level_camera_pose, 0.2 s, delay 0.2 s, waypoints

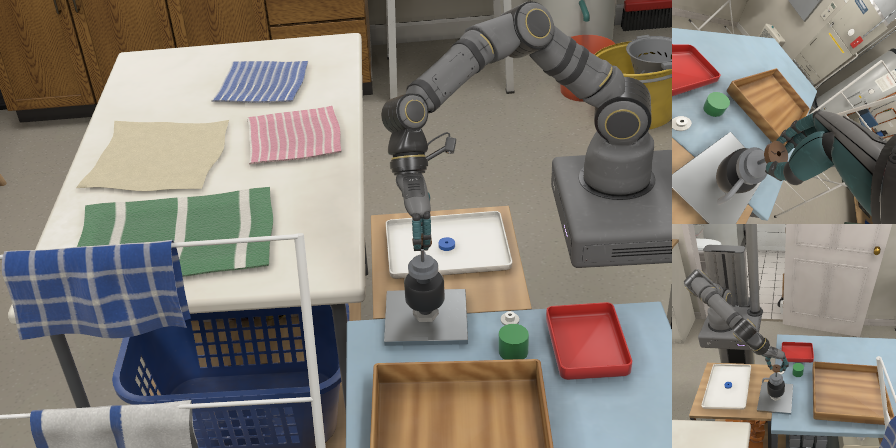R 49 1029 1338, 0 100 0, 1 0 -100, 24, tips 12 22 104, 18 59 105, 3 58 105. Base. Camera 1221, -6 59 80, 100 10 0
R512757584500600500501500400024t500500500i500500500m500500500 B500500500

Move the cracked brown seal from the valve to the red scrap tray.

R515757583499600500502500400009t501508497i500494499m500498499
